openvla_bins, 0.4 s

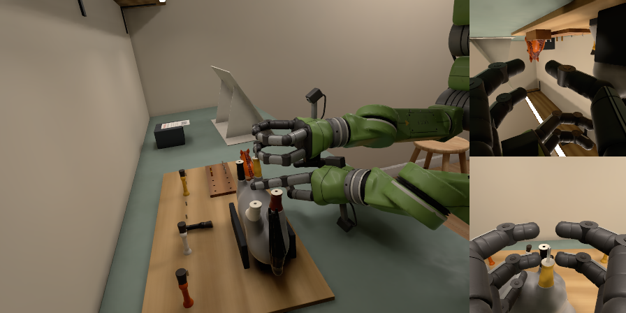R 35 -24 524, -98 14 -13, -17 -36 92, 15, tips 19 -15 130, 18 16 131, -18 15 131, -18 -15 131. L 117 44 588, -56 -4 82, -80 26 -54, 21, tips 18 4 145, 18 -33 147, -18 -33 146, -18 109 122. Base. Camera 359, -12 -92 -38

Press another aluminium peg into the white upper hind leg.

127 123 125 128 128 128 30 128 128 128 128 128 128 128 128 128 128 128 128 128 128 128 128 128 128 44 128 128 128 128 128 128 128 128 128 128 128 128 128 128 128
